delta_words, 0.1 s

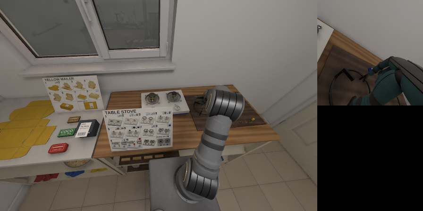R 345 599 571, 5 99 10, 40 -12 91, 39, tips 13 4 105, 13 75 105, 5 36 62. Base. Head -6 49. Camera 755, 0 75 66, 100 0 0

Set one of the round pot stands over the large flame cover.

R right 39 down 8 near 26 tipaway 1 cw 4 open 1t500499500i500501501m500500501 B500500500
